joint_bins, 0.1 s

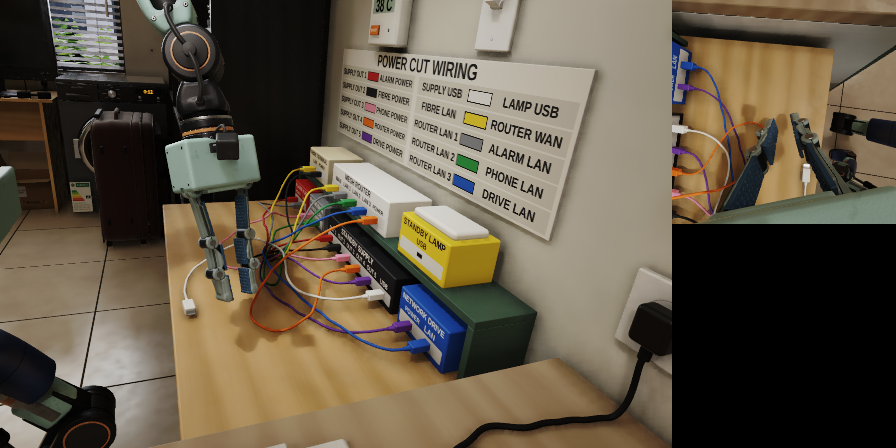R joints -35 24 -47 135 3 18 56, 392 -129 838, 12 -30 -95, -93 -38 0, 24. Torso joints 289. Camera 307 -653 1129, 36 86 -36, 93 -36 8

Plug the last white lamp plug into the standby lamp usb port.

129 135 131 127 134 126 133 44 128
